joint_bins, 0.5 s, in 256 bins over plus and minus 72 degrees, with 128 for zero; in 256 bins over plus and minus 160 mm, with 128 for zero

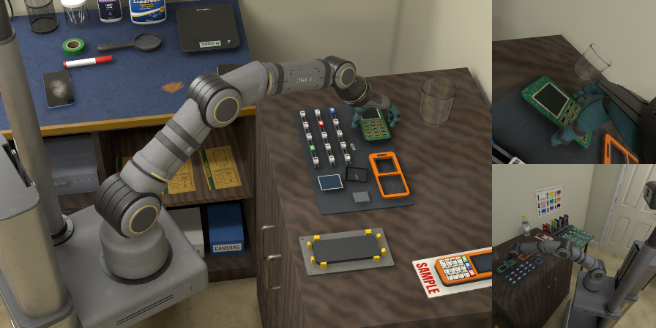R joints -9 49 -9 60 -10 36 37, 693 23 23, 4 10 -99, 91 -41 0, 76, tips 13 -5 105, 18 83 105, 3 84 105. Torso joints 492. Base. Camera -300 -1044 1305, 37 61 -70, 85 -53 -1

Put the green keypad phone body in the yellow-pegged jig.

128 128 128 128 128 128 128 194 128 134 128 128 121 128 128 121 128 128 128 128 128
